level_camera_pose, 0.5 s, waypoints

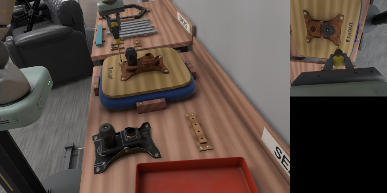R -182 359 1066, 0 100 0, -95 0 -32, 31. Base. Camera 624, -7 58 81, 99 11 0
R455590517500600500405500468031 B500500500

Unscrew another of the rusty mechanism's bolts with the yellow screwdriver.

R455590516500600500435500576021
